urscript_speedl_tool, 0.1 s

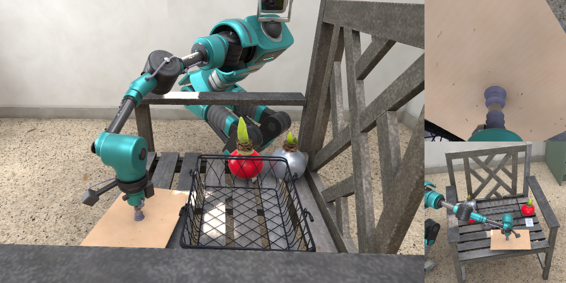R -176 468 481, 0 100 0, -74 0 67, 0. Camera 489, 0 48 88, 100 0 0

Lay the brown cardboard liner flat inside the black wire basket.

speedl(in_tool([0.001, 0.001, -0.201, 0.00, 0.00, 0.00]), a=5)
rq_move(255)
